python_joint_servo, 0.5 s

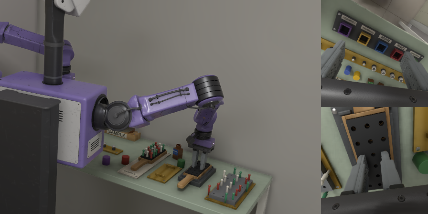R joints 159 61 -7 107 -51 -65 42, 426 -458 51, 0 0 -100, 17 98 0, 24. L joints 144 44 61 130 99 92 -127, 338 121 232, 0 0 -100, -13 99 0, 94. Torso joints 768. Base. Camera -1308 -761 847, 92 26 -31, 30 -95 10
right.servo_j([2.770, 1.069, -0.115, 1.870, -0.896, -1.136, 0.736])
right.gripper.move(0.024)
left.servo_j([2.507, 0.767, 1.068, 2.275, 1.721, 1.609, -2.222])
left.gripper.move(0.094)
torso.move(0.768)
base.move(0.000, 0.000, 0.000)

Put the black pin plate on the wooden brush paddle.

right.servo_j([2.675, 1.081, -0.067, 1.836, -0.920, -1.098, 0.721])
left.servo_j([2.498, 0.749, 1.069, 2.255, 1.724, 1.609, -2.228])
torso.move(0.766)
